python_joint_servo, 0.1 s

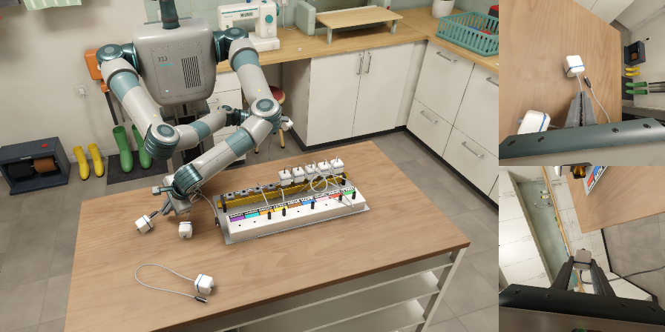R joints 71 -13 -115 116 -11 -46 20, 259 383 139, 4 95 -30, -41 -26 -88, 39. L joints 77 4 -97 70 -65 68 -14, 532 -159 47, -43 -39 -82, -83 -20 53, 3. Torso joints 771. Base. Camera 1502 -71 949, -77 18 -62, 27 96 -5
right.servo_j([1.245, -0.218, -2.014, 2.023, -0.192, -0.810, 0.349])
right.gripper.move(0.039)
left.servo_j([1.340, 0.065, -1.691, 1.227, -1.130, 1.195, -0.239])
left.gripper.move(0.003)
torso.move(0.771)
base.move(0.000, 0.000, 0.000)

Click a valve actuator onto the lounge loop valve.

right.gripper.move(0.029)
left.gripper.move(0.000)
